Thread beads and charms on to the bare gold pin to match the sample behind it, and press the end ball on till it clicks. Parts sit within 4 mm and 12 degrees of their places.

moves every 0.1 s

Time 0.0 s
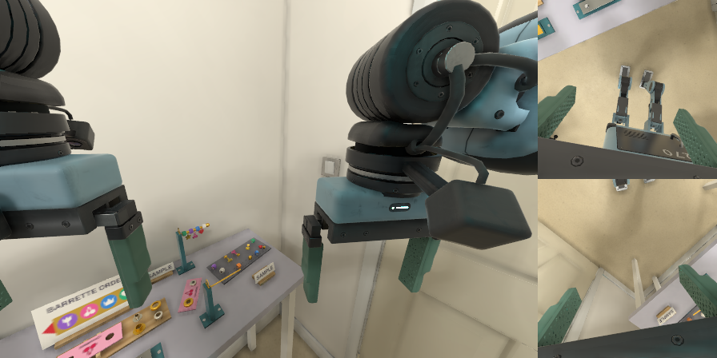C517 R527545292500600500400500492110e602506281 L456536283500600500599500510110e387505258 E494518

hold
B501499503
B503495512
B506490524
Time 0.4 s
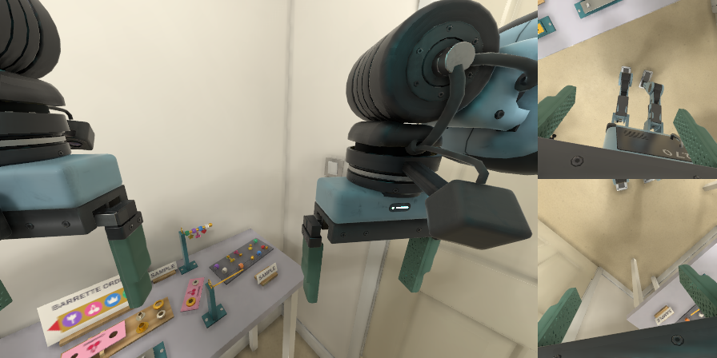C517 R527545292500600500400500492110e603506280 L456536283500600500599500510110e388505259 E494518

B509485536
B512480547
B515477556
B518474563
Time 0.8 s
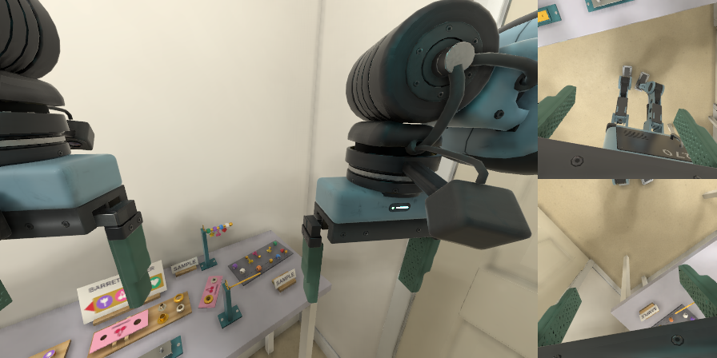C517 R527545292500600500400500492110e603506278 L456536283500600500599500510110e387505260 E494518

B519472569
B520471573
B521470576
B521470576
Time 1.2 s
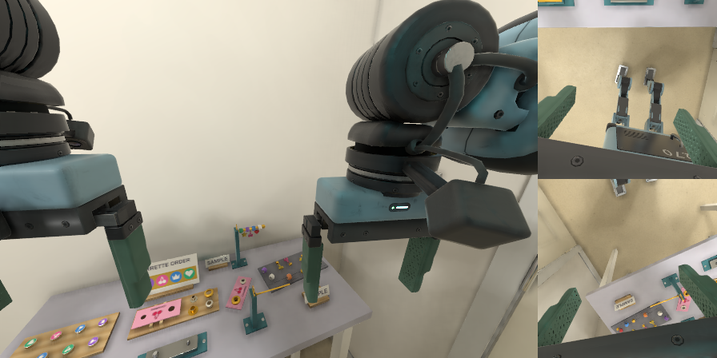C517 R527545292500600500400500492110e603506277 L456536283500600500599500510110e387505261 E494518

B520470574
B519472569
B517474565
B515477558
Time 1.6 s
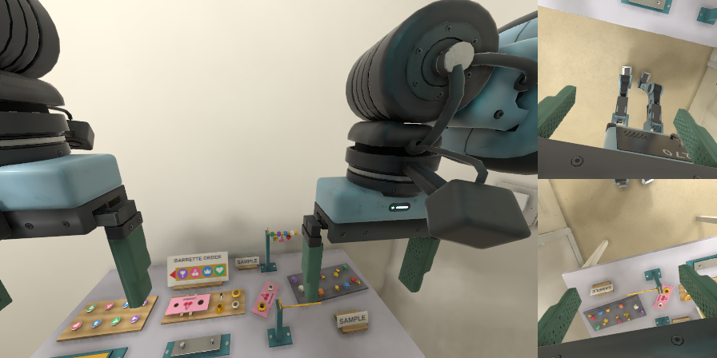C517 R527545292500600500400500492110e603506278 L456536283500600500600500510110e387505260 E494518

B513481548
B510485537
B506489526
B503494514
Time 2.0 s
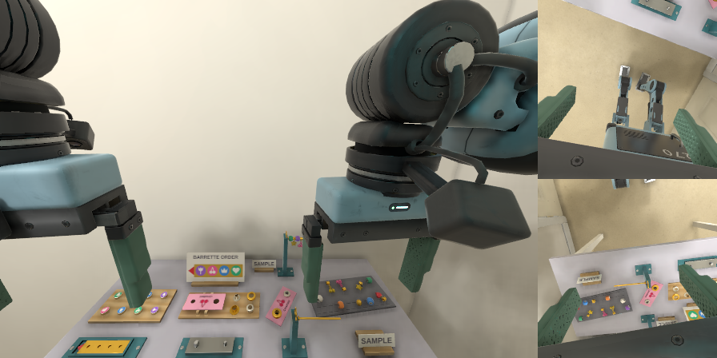C517 R527545292500600500400500492110e602506280 L456536283500600500600500510110e387505258 E494518

hold
hold
hold
hold
